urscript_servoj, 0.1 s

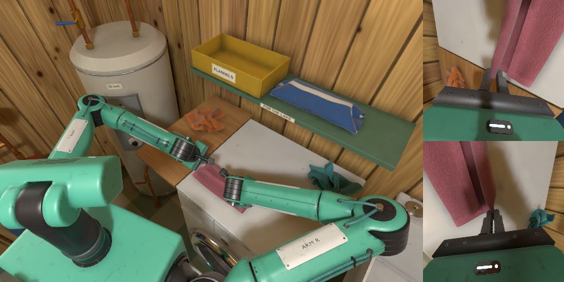R joints 110 47 -125 137 -129 78 23, 495 -232 56, 52 -17 -84, 80 -23 55, 5. L joints 93 24 -102 116 54 -72 174, 567 -1 62, 52 -16 -84, -80 23 -55, 14. Torso joints 586. Base. Camera 11 -306 899, 59 29 -75, 41 -91 -3
servoj([1.9121, 0.8288, -2.1772, 2.3855, -2.2447, 1.3666, 0.4004]) # right
rq_move(243) # right
servoj([1.6202, 0.4226, -1.7826, 2.0185, 0.9369, -1.2603, 3.0330]) # left
rq_move(223) # left
set_torso([0.586])
set_base([0.000, 0.000, 0.0000])

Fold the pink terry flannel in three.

servoj([1.8654, 0.7922, -2.2099, 2.4471, -2.4197, 1.4601, 0.5204]) # right
rq_move(241) # right
servoj([1.4305, 0.4657, -1.6543, 2.0998, 0.6968, -1.3806, 3.0220]) # left
rq_move(230) # left
set_torso([0.588])
set_base([0.000, 0.000, -0.0002])
